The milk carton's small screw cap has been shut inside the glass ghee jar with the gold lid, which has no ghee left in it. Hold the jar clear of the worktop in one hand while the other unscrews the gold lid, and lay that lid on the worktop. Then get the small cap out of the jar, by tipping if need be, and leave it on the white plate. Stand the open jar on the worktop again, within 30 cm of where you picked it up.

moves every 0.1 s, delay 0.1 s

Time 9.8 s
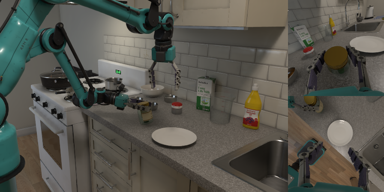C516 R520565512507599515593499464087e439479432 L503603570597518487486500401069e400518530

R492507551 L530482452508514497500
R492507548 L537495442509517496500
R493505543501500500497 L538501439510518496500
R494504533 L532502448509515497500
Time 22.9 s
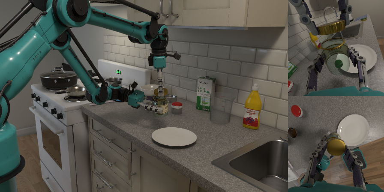C516 R518574537507599515497515401059e444493447 L520597542591517463460517410068e408516520

R529510439496509502500 L502499499504500500500
R529522440496509502500 L504500499508501499500
R527533443496510503500 L507503500514501498500
R525541445496510503500 L511505500521502497500
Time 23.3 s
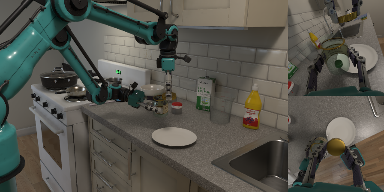C516 R528578517505599511487512402059e448489439 L521597542591518463460522411068e409516520

R524546447496510503500 L514508500528502496500
R524547447495509502500 L517509500532502495500
R524548447495509502500 L518509500534502495500
R524547447495509502500 L518509501535502495500
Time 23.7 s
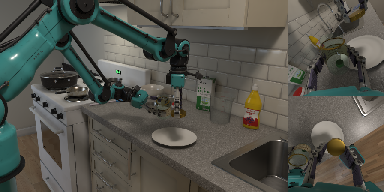C516 R536593500503600506476507403059e455493436 L526600543591525467459548423068e411517518

R523548448496510503500 L518509501536503495500
R522547450496509502500 L518509501536503495500
R518547458497508502500 L518509501536503494500
R513546468497506501500 L518509501535502494500
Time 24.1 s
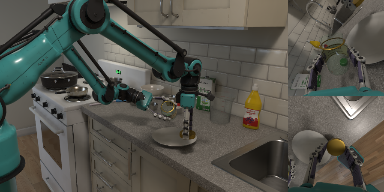C516 R544609484501600502466502406059e463500433 L532604543592531475461576449068e413518515

R508540481 L517509501533502495500
R503532491 L515508502530502496500
R500521496 L512505501524501497500
R499512499500500500526 L508503501518501497500
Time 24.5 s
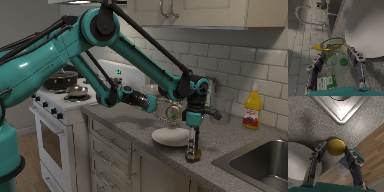C516 R547621478500600500462500407059e467506434 L537607543593533483464590477068e415519513

hold
R499501500
hold
hold
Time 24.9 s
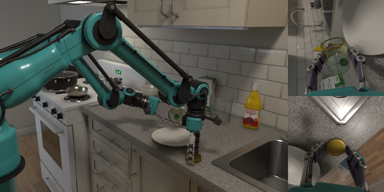C516 R547624477500600500462500407085e468508434 L540608544594533488466594492068e417521512

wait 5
R498498501
hold
hold
R498498501
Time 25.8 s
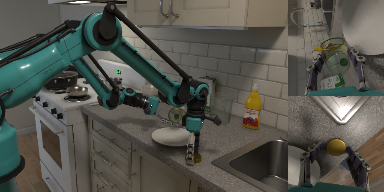C516 R547624478500600500462500407085e468508434 L540608544594533488466594492068e417521512

hold
hold
hold
R499492500 L499498499505501499500
R499485499 L499498498510503499500
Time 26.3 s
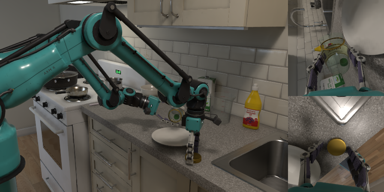C516 R547624478500600500462500407085e468508434 L540608544594533488466594492068e417521512

R499473498 L500498494519507498500
R498463495500501500500 L501498492526509497500
R498454488500502500500 L502498490530511496500
R498448480500503500500 L502499490530510496500
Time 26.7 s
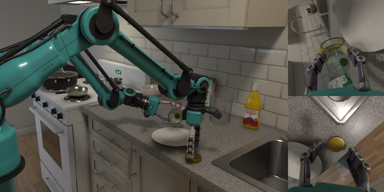C516 R547616477500600500462500408085e467504433 L540608542594533488469594513068e417520511

R498445471500505500500 L501499491526509496500
R498445464500506500500 L501500491521507497500
R498447461500506500500 L501500492517506498500
R498451462500506500500 L501501492514505498500
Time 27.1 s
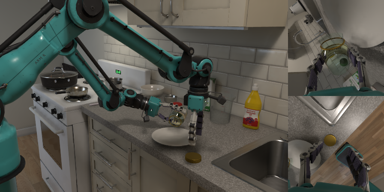C516 R546600468500600500457500410085e461494427 L541609539594533488475587542068e418521510

R498460469 L500501493514505498500
R498471478500503500500 L500501493514505498500
R498483487 L498500491516506498500
L497499488519507498500
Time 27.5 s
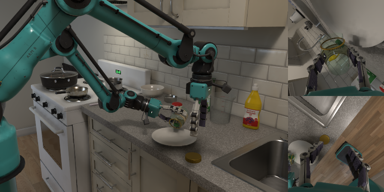C516 R546588459500600501453500412085e456486420 L542610537594532488480580557068e419521509

L496498484523508497500
R499497500 L495497481526509497500
L494497479528510496500
L493496479529510496500
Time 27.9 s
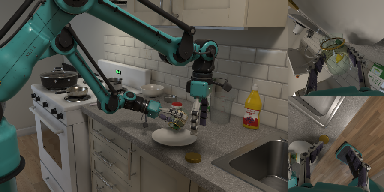C516 R546587458500600500453500412085e455485419 L541610532594533488488563576068e419520507

R498498500 L492496479529510496500
L493496480527509496500
L494497483522508497500
L495497488516506498500
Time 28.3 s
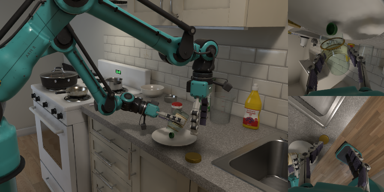C516 R546587458500600500453500412085e455485419 L539609525594533488499537593068e420517504

hold
hold
hold
L498498499501500500500
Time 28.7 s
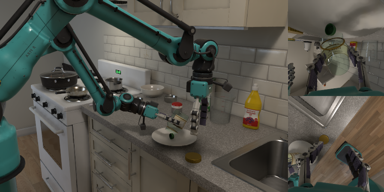C516 R546587458500600500453500412085e455485419 L538609523594533488503527596068e420516502

hold
hold
hold
L499493500498500500500
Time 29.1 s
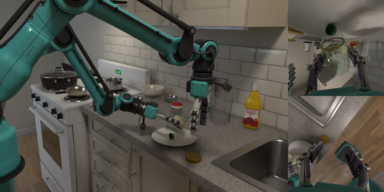C516 R546587458500600500453500412085e455485419 L538609523594533488503526596068e420516502

L498488501494499500500
L497481504487497501500
L494477507479494502500
L490478514469492503500
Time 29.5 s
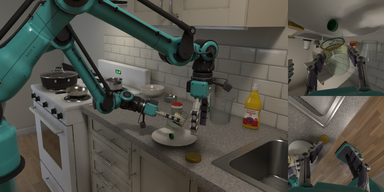C516 R546587458500600500453500412085e455485419 L538606523594533487501534594068e419514502

L485482520461490504500
L482488525455488505500
L481491527452487505500
L480492528450487505500
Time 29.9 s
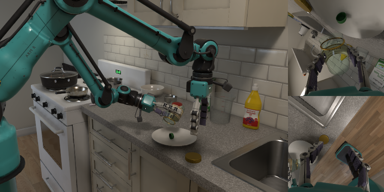C516 R546587458500600500453500412085e455485419 L534601529594531484489569571068e415510505

L480492528450487505500
L479493528450487505500
L479494528450487506500
L479497529450487506500
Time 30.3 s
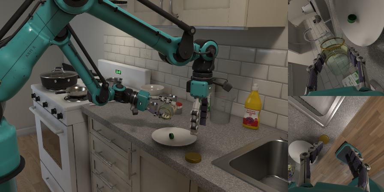C516 R546587458500600500453500412085e455485419 L527599539595527482476596515068e411511512

L479500530449487506500
L478504531449487505500
L478507532450487505500
L478509532450487505500
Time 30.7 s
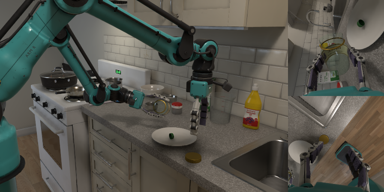C516 R546587458500600500453500412085e455485419 L522600547595523481472589465068e409513517

L478510532450487506500
L478510532450487506500
L478510532450487506500
L478511531452488506500
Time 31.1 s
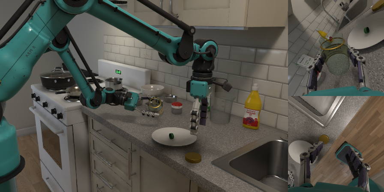C516 R546587458500600500453500412085e455485419 L514604559597519484476549416068e406519525

L479513528455489505500
L483518523463490504500
L488523517473493503500
L493525510484496502500
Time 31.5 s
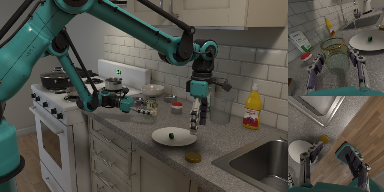C516 R546587458500600500453500412085e455485419 L509610567598517487485507401068e404525530

L496524504
L498517501
L498511500499499501533
hold
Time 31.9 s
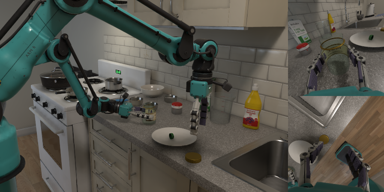C516 R546587458500600500453500412085e455485419 L508617569598517487487500401068e404531531

L499501499500500500500
hold
hold
hold
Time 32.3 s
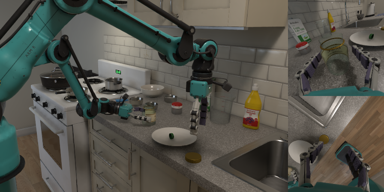C516 R546587458500600500453500412085e455485419 L508618568598517487487500401102e404532531

L499498500
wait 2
L493497500
L487495501
L474492503
L463488504
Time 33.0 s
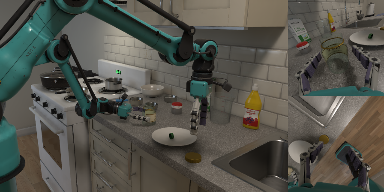C516 R546587458500600500453500412085e455485419 L505617569598517487487500401102e403531532

L454482505
L451475506
L452466506
L457461505
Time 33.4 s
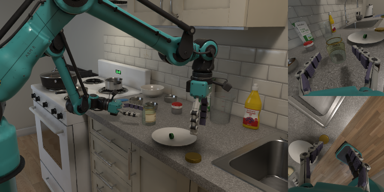C516 R546587458500600500453500412085e455485419 L492612571598517488487500401102e398525534

L466463504
L475471502
L486482501
hold
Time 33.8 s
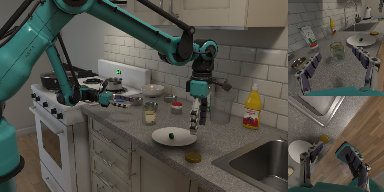C516 R546587458500600500453500412085e455485419 L481601572598517487487500401102e389513535

hold
hold
hold
L499498499
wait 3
L500498498
hold
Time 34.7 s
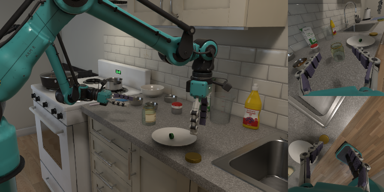C516 R546587458500600500453500412085e455485419 L481600572598517487487500401102e389512534

hold
hold
hold
hold
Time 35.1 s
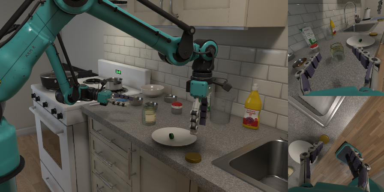C516 R546587458500600500453500412085e455485419 L481600572598517487487500401102e389512534

hold
hold
hold
hold
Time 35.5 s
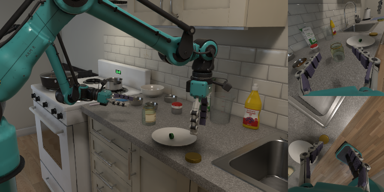C516 R546587458500600500453500412085e455485419 L481600572598517487487500401102e389512534

hold
hold
hold
hold
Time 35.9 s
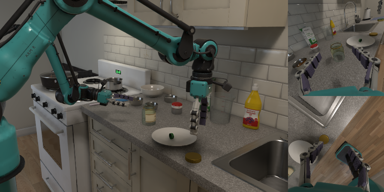C516 R546587458500600500453500412085e455485419 L481600572598517487487500401102e389512534

done
